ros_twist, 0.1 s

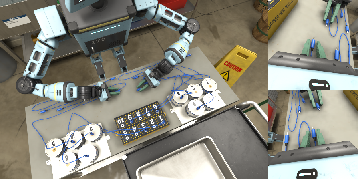R 398 -49 17, 0 82 -57, 100 0 0, 22. L 435 91 15, 9 -81 -58, -99 -11 0, 21. Base. Camera 825 -92 876, -41 15 -90, 37 93 -1

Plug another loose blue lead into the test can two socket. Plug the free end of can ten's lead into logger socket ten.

right_twist: {linear: {x: 0.000, y: 0.000, z: 0.000}, angular: {x: 0.00, y: 0.00, z: 0.00}}
right_gripper: {position: 0.022}
left_twist: {linear: {x: 0.000, y: 0.000, z: 0.000}, angular: {x: 0.00, y: 0.00, z: 0.00}}
left_gripper: {position: 0.021}
cmd_vel: {linear: {x: 0.000, y: 0.000}, angular: {z: 0.00}}
